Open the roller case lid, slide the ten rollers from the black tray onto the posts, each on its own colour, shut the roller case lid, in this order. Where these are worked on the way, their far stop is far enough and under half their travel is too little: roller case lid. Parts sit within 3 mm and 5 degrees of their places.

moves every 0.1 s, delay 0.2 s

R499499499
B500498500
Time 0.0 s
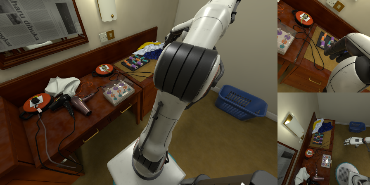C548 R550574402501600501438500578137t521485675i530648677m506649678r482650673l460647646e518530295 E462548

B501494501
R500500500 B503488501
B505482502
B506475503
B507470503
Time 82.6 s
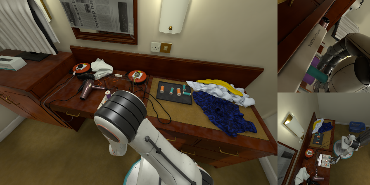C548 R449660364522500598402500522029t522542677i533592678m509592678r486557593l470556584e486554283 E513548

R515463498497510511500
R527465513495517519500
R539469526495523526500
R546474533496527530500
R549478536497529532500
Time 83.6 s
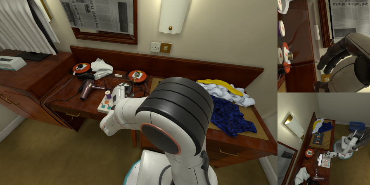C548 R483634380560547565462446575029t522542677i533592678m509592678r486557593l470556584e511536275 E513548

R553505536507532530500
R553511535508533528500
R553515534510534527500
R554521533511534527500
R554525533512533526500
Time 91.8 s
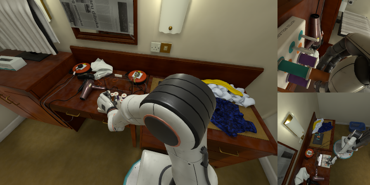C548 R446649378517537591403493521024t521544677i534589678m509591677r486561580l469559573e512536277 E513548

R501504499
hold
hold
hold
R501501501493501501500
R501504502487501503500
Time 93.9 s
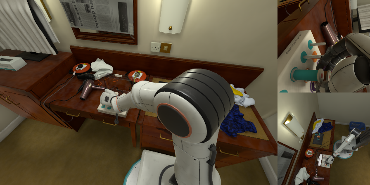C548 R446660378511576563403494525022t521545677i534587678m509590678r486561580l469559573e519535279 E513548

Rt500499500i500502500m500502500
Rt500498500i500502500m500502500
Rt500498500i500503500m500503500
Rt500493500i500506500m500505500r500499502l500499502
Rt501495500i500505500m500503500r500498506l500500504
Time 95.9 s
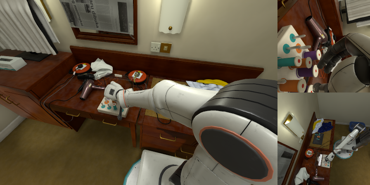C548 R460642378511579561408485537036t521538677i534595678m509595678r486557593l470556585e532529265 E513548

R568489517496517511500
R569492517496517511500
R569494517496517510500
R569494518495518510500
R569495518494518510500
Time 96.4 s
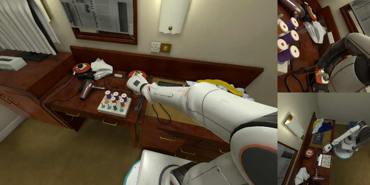C548 R494636386509585552428469562036t521538677i534595678m509595678r486557593l470556585e540528256 E513548

R568496518494517509500
R568499518493517509500
R567504518492517509500
R567509517491517509500
R567512517490517508500
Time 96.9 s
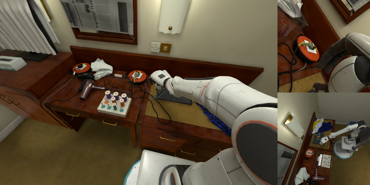C548 R530635395505592540457466584036t521538677i534595678m509595678r486557593l470556585e541528259 E513548

R565515517490516507500
R564518517491516507500
R564522516491517506500
R563523515490517505500
R562524516491516504500
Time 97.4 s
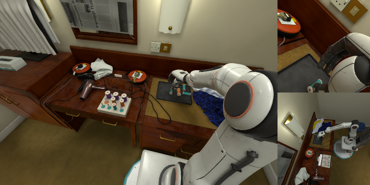C548 R565643404497598521489478597036t521538677i534595678m509595678r486557593l470556585e549532277 E513548

R561525515492516503500
R556525513493516502500
R549522511494514501500
R533515507497510499500
R520509504499506498500
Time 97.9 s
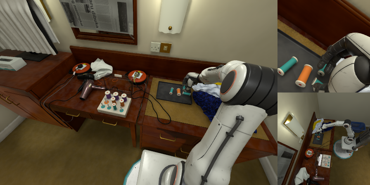C548 R598657411491599505520496598036t521538677i534595678m509595678r486557593l470556585e562542295 E513548

R508504501
R502501500500501499500
hold
hold
hold
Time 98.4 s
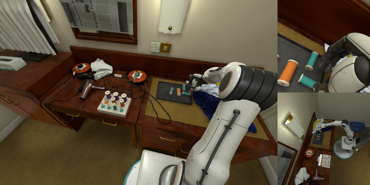C548 R608662414491600503530500596036t521538677i534595678m509595678r486557593l470556585e566547300 E513548

hold
hold
R499499498
hold
R499499499
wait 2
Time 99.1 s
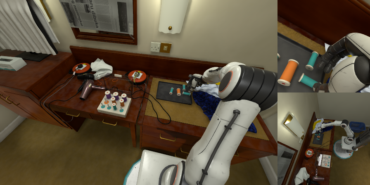C548 R608662413492600503530500595036t521538677i534595678m509595678r486557593l470556585e566547300 E513548

R500512497t500505500i500495500m500495500
R500524495t500505499i500497499m500498499l501500499
R500526496t500502500i500497500m500498500l501500500
R500520498t500501500i500498500m500499500
R500516499t500504499i500497500m500497500r500500499l500500499
R500513499t500501500i500499500m499500500r500500501l500499500
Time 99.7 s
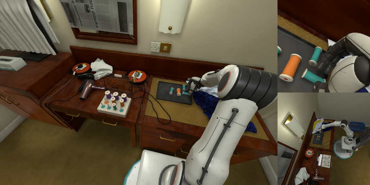C548 R608670412491600503530500595029t522542676i534592678m509592677r486557593l470556584e568549302 E513548

R499509499m500499500
R499506499l500500501
hold
R500500499
hold
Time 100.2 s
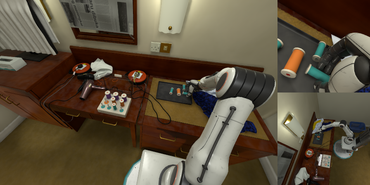C548 R608676412491600503530500596026t521543676i534590678m509591678r486557594l470555584e569551305 E513548

hold
Rt500505500i500494500m500496501
hold
Rt500505500i500494500m500496501
Rt500499500i500499500m500495500
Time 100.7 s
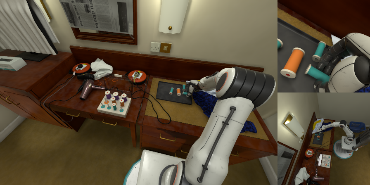C548 R608676413492600503530500595022t521545677i534587678m509588678r486557594l470556585e569551305 E513548

Rt500502499i500498499m500499499r500500499
Rt501507498i499496499m500498499r500500498l501500498
Rt501512497i499495498m500498498r500500496l501500496
Ri499495498m499497499r500500496
R499498499r500500496l501501496
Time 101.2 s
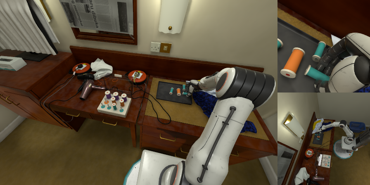C548 R608677412492600503530500595018t521546677i534585678m509585677r486557593l470556584e569551305 E513548

R499493499m500496499r500500496l501501496
R498483500500499500500r500500496
R495471500501498501500i499494499r499501496l500501497
R485462499502495503500r499501496l500501497
R473458497505491505500
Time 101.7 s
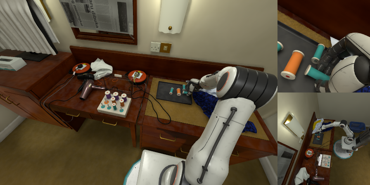C548 R607672412491600503529500596017t521547676i534585678m509586678r487557586l470557578e568550304 E513548

R462458497508488507500r500501496l500501497
R457463498510487508500
R455466498512486508500
R453467497515486508500i499495498r499502498l500501499
R453467496518487507500
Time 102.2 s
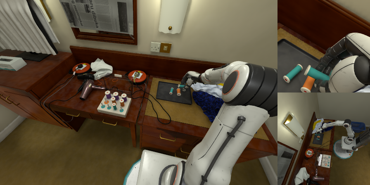C548 R588651412481597513510488599017t521547676i534584678m509586678r486558581l469559573e562541293 E513548

R451468495520489506500
R451470495521490504500
R448472494522492502500
R448474493523494501500
R447476491524496498500
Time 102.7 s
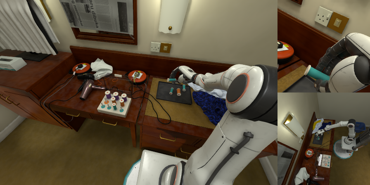C548 R564635412469587538493458591017t521547676i534584678m509586678r485560580l469560573e555535282 E513548

R447478490524499496500
R447482489522501494500
R446485488521502491500
R446488487519504488500
R446490486517505485500
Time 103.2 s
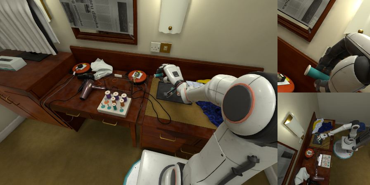C548 R533620408475564573483423562017t521547676i534584678m509586678r485560580l469560573e546531273 E513548

R447493486516506484500
R449496486514507483500
R450499485511508481500
R452503484509509480500
R453507483507510479500
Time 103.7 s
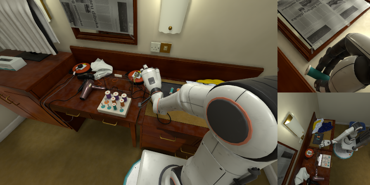C548 R506614402502543590465416541017t521547676i534584678m509586678r485560580l469560573e537530271 E513548

R454509483505511477500
R453510482504512476500
R453511482502513476500
R451512481500516475500
R450514481499519474500
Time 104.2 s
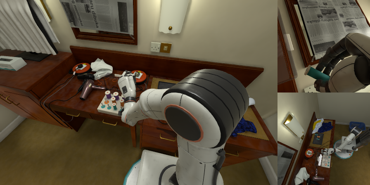C548 R481617393537525590441432543017t521547676i534584678m509586678r485560580l469560573e521534277 E513548

R452515481496521477500
R454516481494523480500
R458515481492522483500
R462515482489520487500
R466514484487519491500
